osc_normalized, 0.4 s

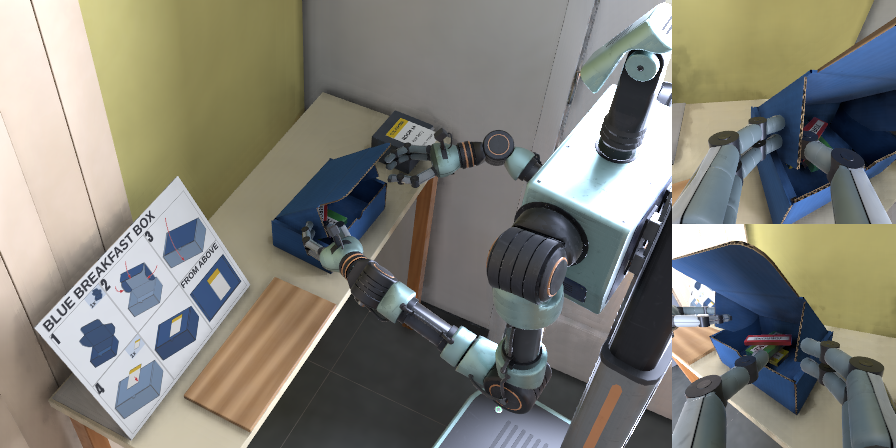R 521 -96 937, 73 65 -22, 66 -75 -3, 33, tips 0 -25 146, 12 25 146, -12 25 146. L 563 136 918, 90 -37 -23, -35 -93 14, 0, tips 0 10 145, 12 -7 146, -12 -8 147. Base. Camera -180 1077 2248, 40 -54 -74, -80 -60 1

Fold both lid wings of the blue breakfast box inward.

[-0.148, -0.013, 0.170, -0.211, -0.296, 0.237, 0.49, 0.000, 0.000, 0.000, 0.000, -0.006, -0.002, 0.000, 0.000, 0.000, 0.000, 0.000, 0.000, 0.000, 0.000, 0.000, 0.99, 0.000, 0.000, 0.000, 0.000, -0.007, 0.007, 0.000, 0.000, 0.000, 0.000, 0.000, 0.000]
